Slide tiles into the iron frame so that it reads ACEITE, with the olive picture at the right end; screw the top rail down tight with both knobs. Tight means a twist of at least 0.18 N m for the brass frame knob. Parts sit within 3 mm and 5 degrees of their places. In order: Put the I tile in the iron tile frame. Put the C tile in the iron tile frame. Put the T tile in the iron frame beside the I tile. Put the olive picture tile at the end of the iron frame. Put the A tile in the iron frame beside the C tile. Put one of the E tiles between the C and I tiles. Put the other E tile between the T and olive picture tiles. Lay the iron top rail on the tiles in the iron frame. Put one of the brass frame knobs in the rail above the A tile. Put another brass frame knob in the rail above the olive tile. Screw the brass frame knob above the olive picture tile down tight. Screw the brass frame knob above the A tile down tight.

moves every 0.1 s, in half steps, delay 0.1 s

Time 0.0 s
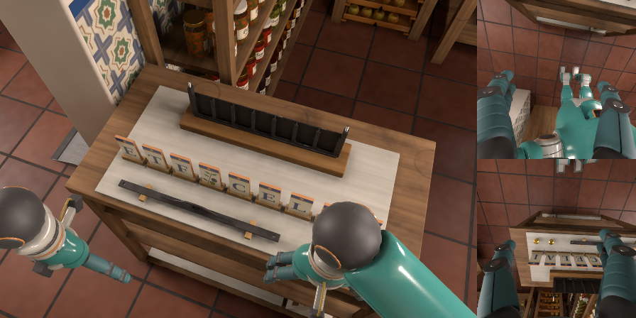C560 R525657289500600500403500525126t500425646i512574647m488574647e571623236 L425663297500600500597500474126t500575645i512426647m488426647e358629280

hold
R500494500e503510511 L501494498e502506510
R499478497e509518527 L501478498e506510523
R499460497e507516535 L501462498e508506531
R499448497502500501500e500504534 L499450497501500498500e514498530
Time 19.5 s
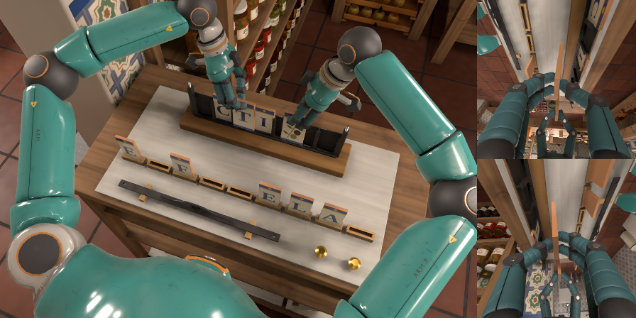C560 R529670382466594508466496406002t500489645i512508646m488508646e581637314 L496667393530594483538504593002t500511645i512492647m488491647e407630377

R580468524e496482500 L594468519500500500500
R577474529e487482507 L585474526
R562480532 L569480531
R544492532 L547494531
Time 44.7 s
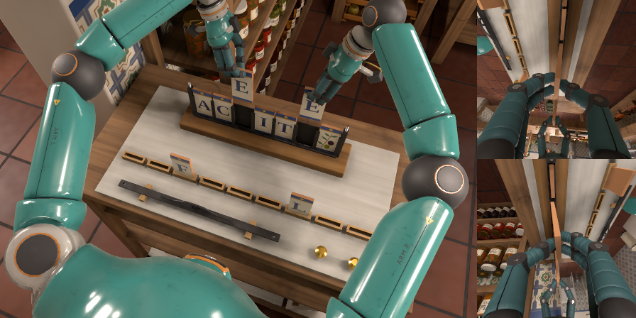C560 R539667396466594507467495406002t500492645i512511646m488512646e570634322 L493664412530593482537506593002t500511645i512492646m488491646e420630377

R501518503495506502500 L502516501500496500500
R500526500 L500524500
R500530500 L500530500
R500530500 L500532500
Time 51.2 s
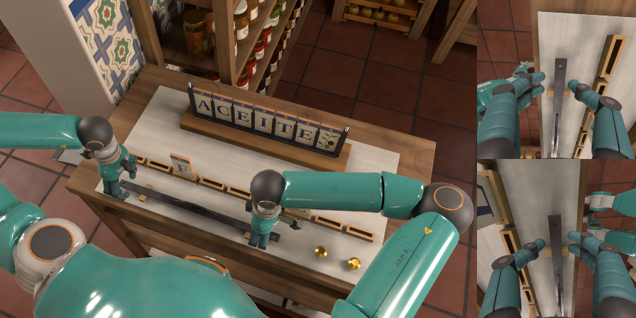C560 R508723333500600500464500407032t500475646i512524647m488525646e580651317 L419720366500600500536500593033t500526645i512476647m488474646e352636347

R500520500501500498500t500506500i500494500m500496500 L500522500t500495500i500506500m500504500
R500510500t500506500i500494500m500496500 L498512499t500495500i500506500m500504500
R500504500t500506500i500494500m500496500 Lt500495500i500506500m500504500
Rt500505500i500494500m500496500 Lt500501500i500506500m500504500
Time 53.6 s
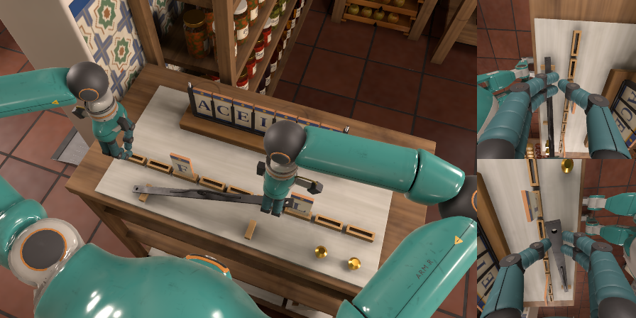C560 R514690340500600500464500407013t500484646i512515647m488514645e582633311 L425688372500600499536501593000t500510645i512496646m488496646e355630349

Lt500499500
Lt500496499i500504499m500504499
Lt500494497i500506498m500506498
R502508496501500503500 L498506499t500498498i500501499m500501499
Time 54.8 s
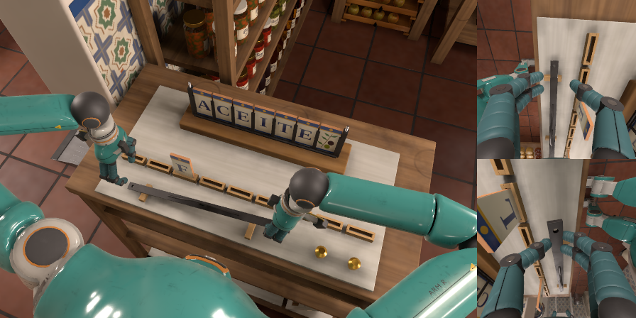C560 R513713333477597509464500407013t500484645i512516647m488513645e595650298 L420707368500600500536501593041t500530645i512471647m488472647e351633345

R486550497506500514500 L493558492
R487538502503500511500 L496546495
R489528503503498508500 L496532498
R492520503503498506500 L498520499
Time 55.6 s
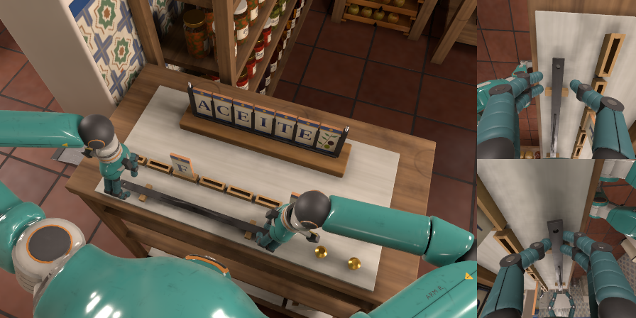C560 R509724333466593513464500407013t500484645i512516647m488513645e596659295 L419718366500600500536500593042t500530645i512471647m488471647e352635347

hold
Ri500488495m500499500
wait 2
Rt500506498i500492497
Rt500501499i500498499m500500501
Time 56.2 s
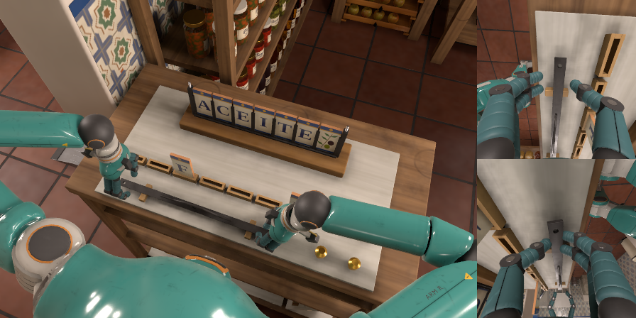C560 R509724333465593514464500407013t500484645i512516647m488512645e596659295 L419718366500600500536500593042t500530645i512471647m488471647e352635347

Rt500499500i500501500m500501500
Rt500498500i500503500m500503500
R503504499t500497500i500504500m500505501
Rt500495500i500506500m500508501
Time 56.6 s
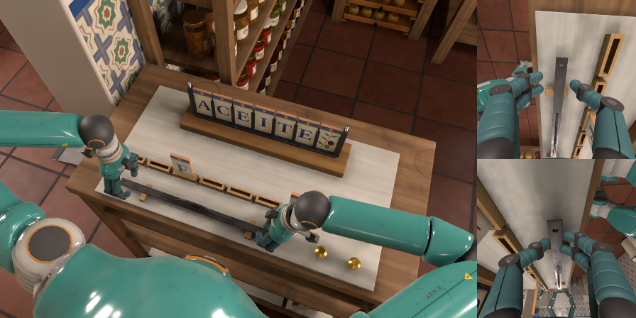C560 R509724333465593514464500407015t500482646i512517647m488512645e596659295 L419718366500600500536500593042t500530645i512471647m488471647e352635347

Rt500488500i500512500m500517502
R500500500t500490500i500510500m500516501
Rm500510501
Ri500502499
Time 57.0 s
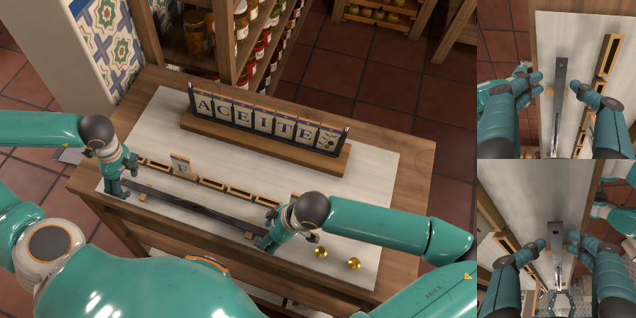C560 R509725333466593513464500407036t500472646i512527647m488526646e596659295 L419718366500600500536500593042t500530645i512471647m488471647e352635347

hold
hold
R500498500
hold
R500496500499500497500
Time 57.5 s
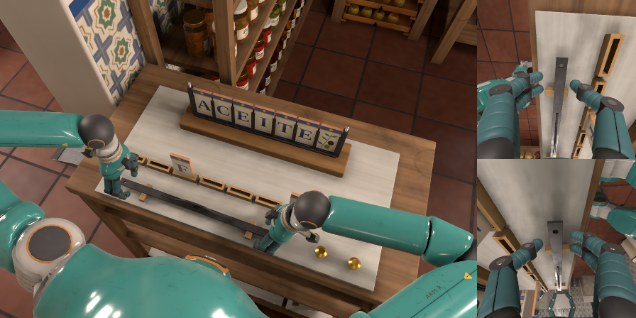C560 R509724333466593513464500407042t500470646i512529646m488530647e596659295 L419718366500600500536500593042t500530645i512471647m488471647e352635347

R497494501497500492500
R495490502494500486500
R495486502491500478500
R495484502490500472500
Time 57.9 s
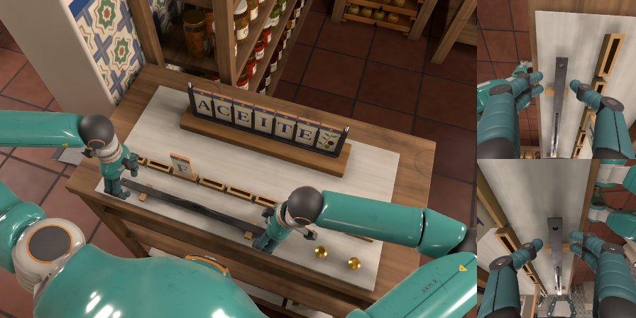C560 R509723333473596510464500407042t500470646i512529646m488530647e594658299 L419718366500600500536500593042t500530645i512471647m488471647e352635347

R492482503487500468500
R492484503489500469500
R495486502492500476500
R497492501493500483500
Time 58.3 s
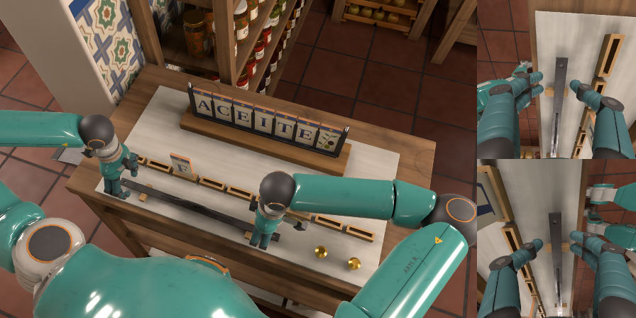C560 R508719334496600502464500407042t500470646i512529646m488530647e582652315 L419718366500600500536500593042t500530645i512471647m488471647e352635347

R498496499
R500498500499500497500
hold
hold
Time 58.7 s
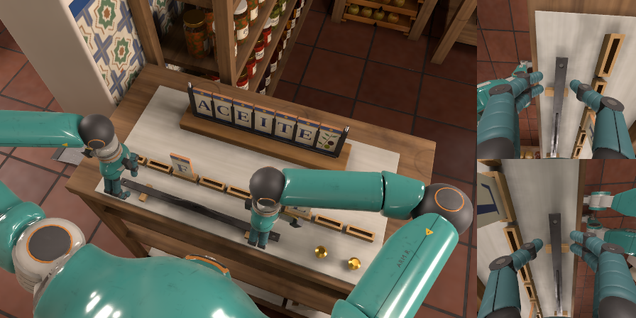C560 R508718334500600500464500407042t500470646i512529646m488530647e580651317 L419718366500600500536500593042t500530645i512471647m488471647e352635347

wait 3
R500512500500502500500t500505500i500495500m500495500 L506510505500502500500t500495500i500505500m500505500
R500526500 L511522510
R502532501t500505500m500495500 L510528507t500495500i500505500m500505500
R502528501t500505500i500495500m500495500 L504528502t500495500i500505500m500505500
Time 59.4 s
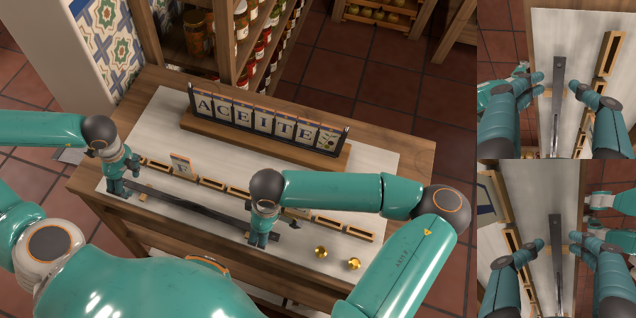C560 R508721334500600500463500407036t500473646i512526646m488527647e580653317 L420720367500600500537500593036t500527645i512474647m488474647e353637349

R500518500t500505500i500496500m500495500 L500520500t500495500i500505500m500505500
R498510499t500505500i500496500m500495500 L500510500t500495500i500505500m500505500
Rt500505500i500495500m500495500 L500504500t500495500i500505500m500505500
R500502500t500505500m500495500 Lt500495500i500505500m500505500
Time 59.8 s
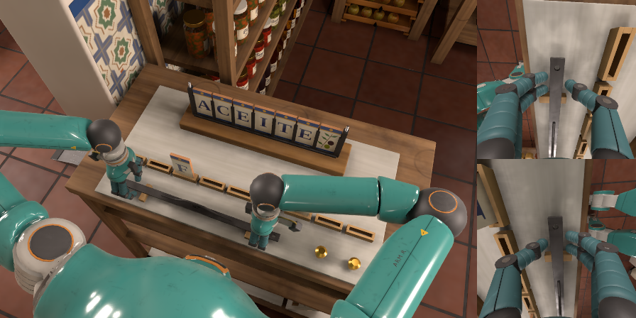C560 R508725334500600500463500407024t500479646i512521646m488521647e579656317 L421725368500600500537500593023t500521645i512480647m488480647e354639351

Rt500505500i500496500m500495500 Lt500495500i500505500m500505500
Rt500505500i500495500m500495500 Lt500495500i500505500m500506500
Rt500500499m500498500 Lt500498499i500502499m500502499
Rt500503499i500499500m500498499 Lt500494498i500504498m500505498
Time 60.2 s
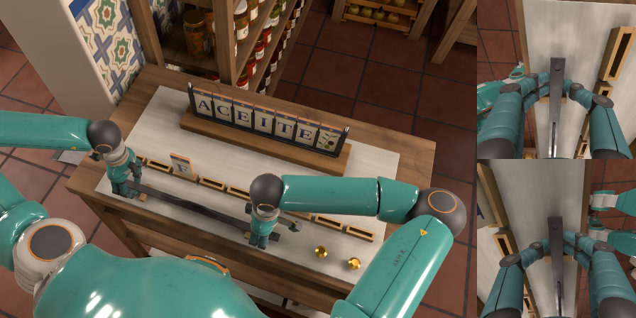C560 R508725334500600500463500407017t500482646i512516647m488517647e579656317 L421725368500600500537500593017t500518646i512483647m488483647e354639351

Rt500507497i500497498m500495498 Lt500491496i500507497m500507497
Rt500511496i500495497m500493497 Lt500490496
Rt500512496i500493497m500492497 Lt500490496i500508497m500509497
R501498498t500511496 L500498500
R501488498 L500488500
R500474500t500510496 L500472500
R500448500e498460499 L500448500
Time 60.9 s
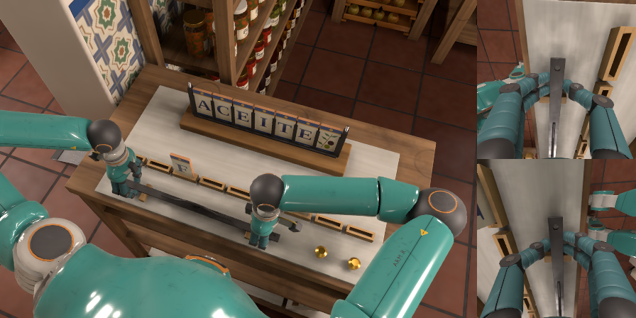C560 R508724334500600500463500407015t500484645i512516646m488516647e580654317 L421723368500600500537500593016t500516645i512484646m488484647e354638350

R500424500 L500424500
R500404500500502500500 L499404502
R504396502 L503394504
R514394516 L514394516
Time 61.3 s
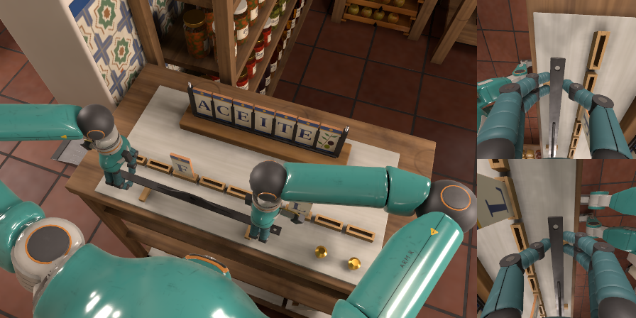C560 R508707334500600500463500407015t500484645i512516646m488516647e580642316 L421706368500600500537500593016t500516645i512484646m488484647e351632345

R528404533 L528404533500500500500
R548428552 L548428552e544490550
R563454569498498499500e520482474 L562452568e562492566
R572474578e516496481 L570474577
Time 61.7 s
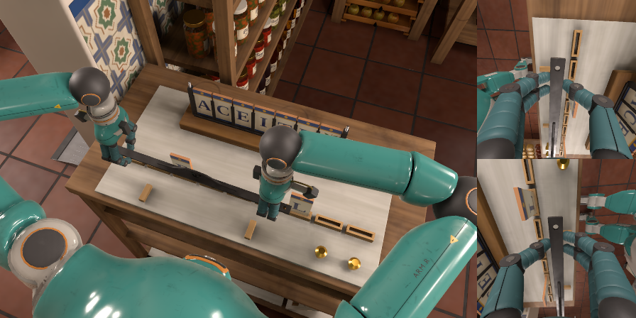C560 R514690340500600500463500407015t500484645i512516646m488516647e582635312 L426689374500600500537500593016t500516645i512484646m488484647e356630351

R575486582e514504487 L571488580
R573492581e508506493 L570492582
R573492581e503508499 L570492582
R575494582503498499500e497508505 L571492580
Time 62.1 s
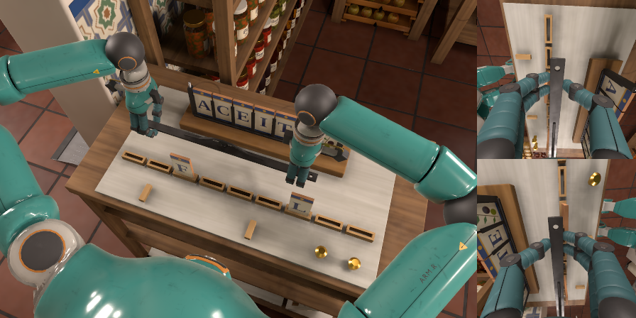C560 R532686360500600499463499407015t500484645i512516646m488516647e585636309 L444685394500600499537501593016t500516645i512484646m488484647e377631368

R574496583e489502512 L569494579
R569496581 L565496579
R561496574 L557496577
R544500559 L540500561
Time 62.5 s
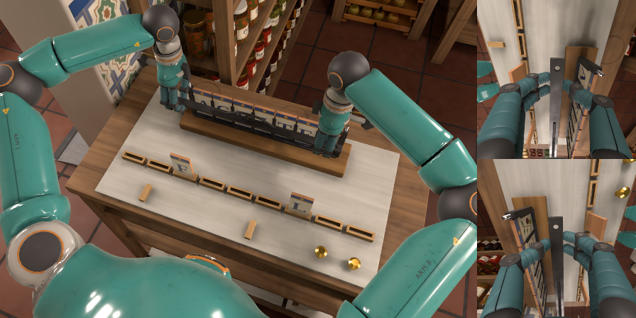C560 R545685375499600500464499407015t500484645i512516646m488516647e583636312 L457683408500600499537501593016t500517645i512484646m488484647e392632375

R527500543501500498500 L523502543
R511500522 L508502524
R503500508 L501500512
R501500503
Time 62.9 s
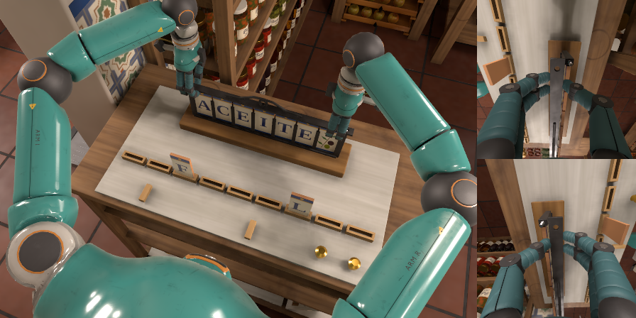C560 R552685385499600499464499407015t500484645i512516646m488516647e578638316 L464684418500600499537501593016t500517645i512484646m488484647e403634378

L496500500502500501500
L496500500
hold
hold
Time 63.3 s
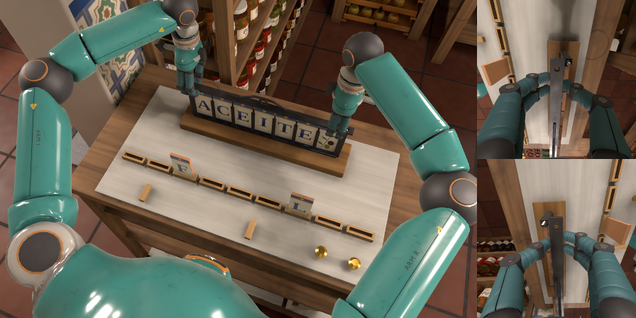C560 R552685385500600500464500407015t500484645i512516646m488516647e578638316 L464684418500600500537500593016t500517645i512484646m488484647e403634378

R503500508 L499500511
R506500519 L501500519502498501500
R508502524 L502502522
R507502522500498500500 L503504520
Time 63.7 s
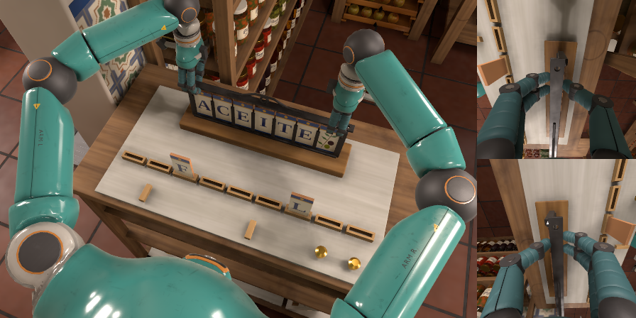C560 R554686388500600500464500407015t500484645i512516646m488516647e576638319 L465684421500600500537500593016t500517645i512484646m488484647e406634378

R503504511 L501506512
R501506503 L498510504
R498510499 L496512500
R498512499 L496514500
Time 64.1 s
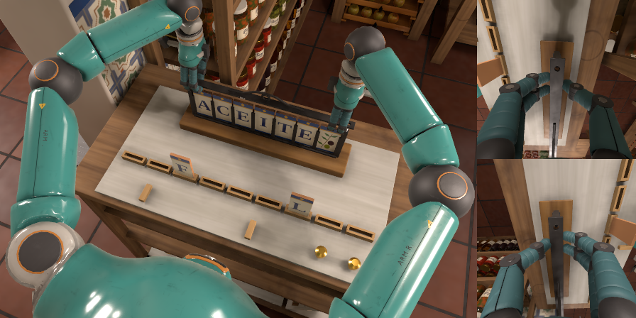C560 R554687390499600500465499406015t500484645i512516646m488516647e575639320 L466686423500600500537500593016t500517645i512484646m488484647e407635378

R500514500 L497516501
R500516500 L497516501
R500518500 L496518500
R500516500 L496518500
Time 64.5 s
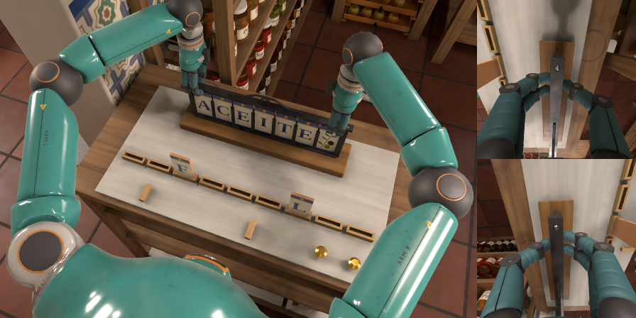C560 R554691390500600500465500406015t500484645i512516646m488516647e575641320 L466689423500600500537500593016t500517645i512484646m488484647e406637379

R498512499 L497514501
R498508499 L497508501
R501504498
R501502498
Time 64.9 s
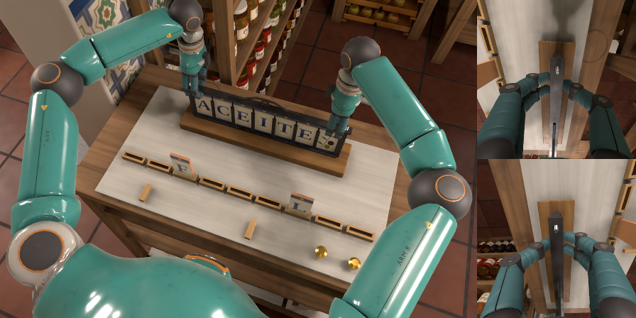C560 R554693390500600500465500406015t500484645i512516646m488516647e575642320 L466691423500600500537500593016t500517645i512484646m488484647e406638379

hold
L497502501
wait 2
R500502500t500505499i500496499m500496499 Lt500495498i500503499m500504498
R500500500t500499500i500499500m500499500 Lt500499500i500500501m500501500
Rt500498500i500502500m500502500 Lt500502500i500498500m500498500
Rt500497500i500503500m500503500 Lt500503500i500497500m500497500
R500498500t500497500i500504500m500504500 L498498499t500504500i500496500m500496500
R500492500t500492500i500508500m500508500 L500492500t500508500i500492500m500492500
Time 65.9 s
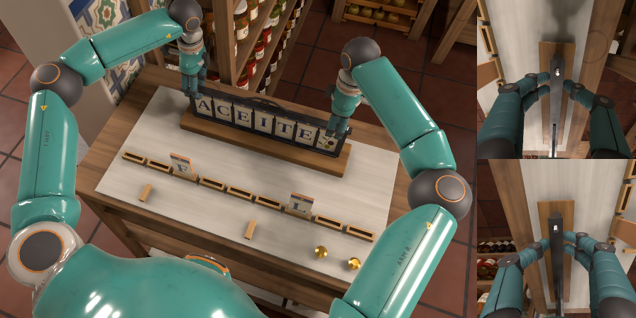C560 R554693390500600500465500406020t500481646i512518646m488518647e576642320 L465692423500600500537500593020t500519646i512482647m488482647e406638379

R500476500t500489500i500510500m500511500 L501476498t500511500i500490500m500489500
R499462497 L503462499
R501450489e502468492 L506450492
R505448478 L516448479i500497500
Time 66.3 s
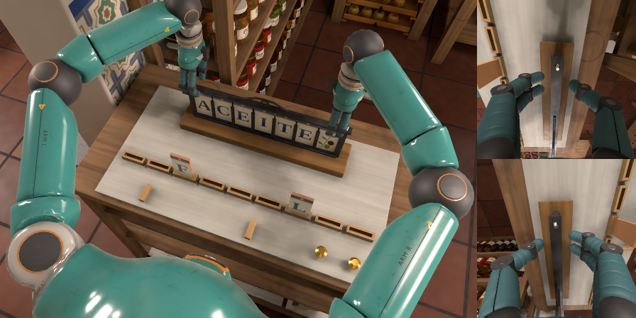C560 R554685389500600500465500406041t500470646i512528646m488529647e575638319 L466684422500600500537500593041t500530646i512472647m488471647e407635378

R512466450500498500500i500501500 L534464457500494500500
R520490427500496500500 L550486438500490500500
R526508410500492500500 L560504423498486499500
R527512404500490500500 L566508417498482499500
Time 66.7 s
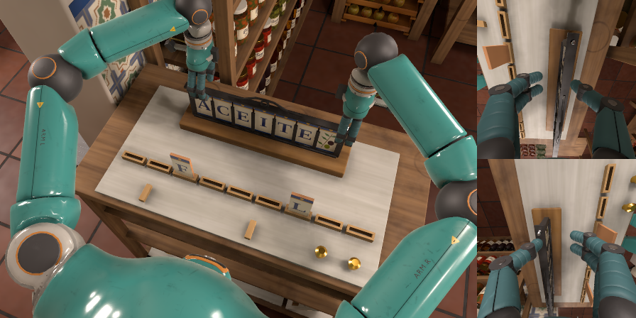C560 R557681378500600500467500406042t500470646i512529646m488530647e582636312 L473680413500600501532500595043t500531646i512471647m488471647e408632378

R528514399500490500500e559496413 L567510415500482500500
R526514398497490501500 L566510417500482500500
R526514398497490501500 L564510416498480499500
R528518399497490501500 L564514416498480499500
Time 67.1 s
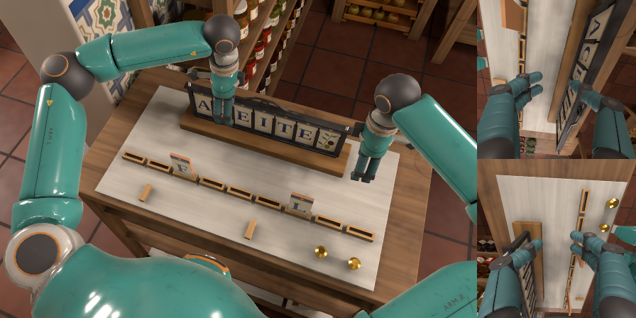C560 R563685353500600500476500403042t500470646i512529646m488530647e598636288 L489682392500600500517500599043t500531646i512470647m488471647e417631378

R528514399499490502500 L566510417498482499500
R528514399500490500500 L567508415498482499500e558488492
R526514398500492500500 L566510412500482500500
R526514398497492501500 L565510414500482500500
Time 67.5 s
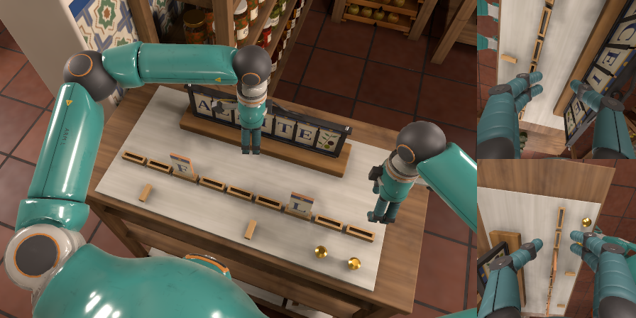C560 R569688331500600501482501402042t500470646i512529646m488530647e603635265 L503685374500600500503500600043t500531646i512470647m488471647e429629376

R526512403499490502500 L564508416498482499500
R525514409500490500500 L566510417498480499500
R520510427498492499500 L566512417500480500500
R513506448497494501500 L565512414500482500500
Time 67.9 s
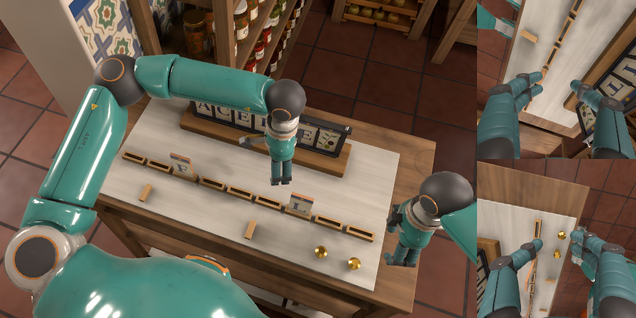C560 R573690313500600501488501401042t500470646i512529646m488530647e602631247 L515687358500600500491500600043t500531646i512470647m488471647e441628373

R508504472499496502500 L564512416498482499500
R504502488 L566510417498482499500
L563514418500482500500
L560520419501482498500
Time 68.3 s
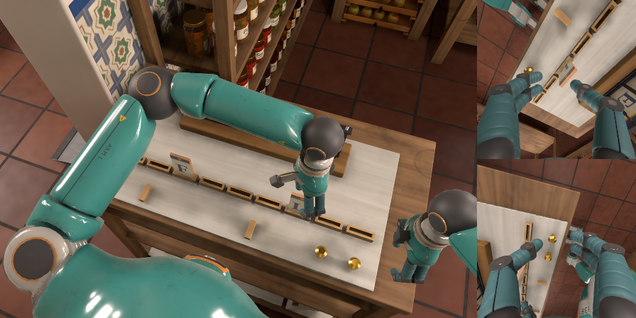C560 R574691308500600500491500400042t500470646i512529646m488530647e599628238 L531689337499600500476500597043t500531646i512470647m488471647e462628362

L551542427501480498500
L536566440500480500500
L516584461498482499500
L503588477498484499500
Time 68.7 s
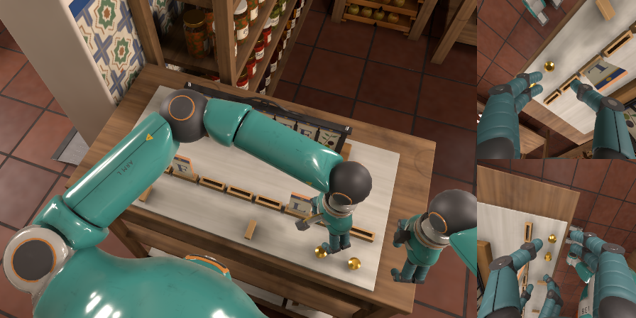C560 R575691308500600500491500400042t500470646i512529646m488530647e599628238 L539702324499600500462500592043t500531646i512470647m488471647e473634354

L498576487500486500500
L497554492501488498500
L497528496
L498512499
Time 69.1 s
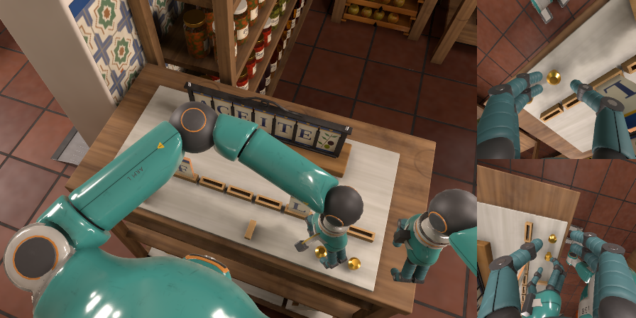C560 R574691308500600500491500400042t500470646i512529646m488530647e599628238 L539714322500600500454500589043t500531646i512470647m488471647e474639354

hold
hold
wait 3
L506510501t500495500i500505500m500505500
L511522501
